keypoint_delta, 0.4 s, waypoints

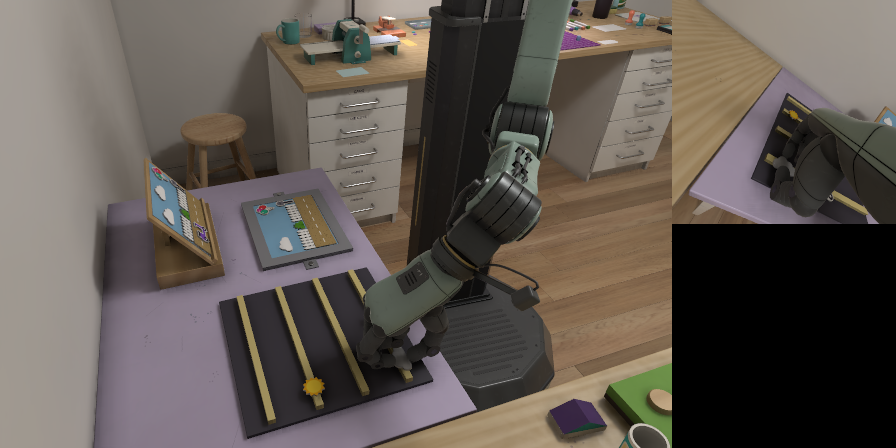R 85 570 453, 0 100 0, -97 0 -22, 6, tips 22 37 128, 24 73 130, 8 52 89, -13 48 79. Base. Camera 577, 0 59 81, 100 1 0

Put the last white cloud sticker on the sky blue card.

R500500500494500499507500501t501504499i501496500m500499494r500500494 B500500500
